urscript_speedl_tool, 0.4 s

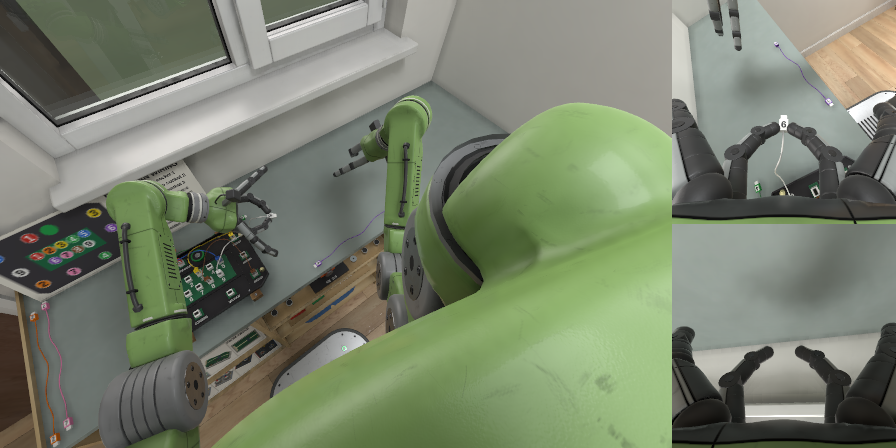R 84 582 547, -23 87 45, -89 0 -45, 126, tips 18 -98 131, 18 103 128, -18 21 146, -18 -21 147. L -157 551 337, 72 63 30, 16 28 -95, 126, tips 18 98 131, 18 -104 128, -18 -12 146, -18 12 145. Base. Camera 733, 0 87 49, 100 0 0

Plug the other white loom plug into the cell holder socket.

speedl(in_tool([0.000, 0.000, 0.000, 0.00, 0.00, 0.00]), a=5) # right
rq_move(0) # right
set_thumb([0.000, 0.000, 0.000]) # right
set_index([0.000, 0.000, 0.000]) # right
set_middle([0.000, 0.000, 0.000]) # right
set_ring([0.000, 0.000, 0.000]) # right
speedl(in_tool([0.008, 0.044, -0.204, 0.01, -0.49, 0.77]), a=5) # left
rq_move(0) # left
set_thumb([0.000, 0.000, 0.000]) # left
set_index([0.000, 0.000, 0.000]) # left
set_middle([0.000, 0.000, 0.000]) # left
set_ring([0.000, 0.000, 0.000]) # left
set_base([0.000, 0.000, 0.000])
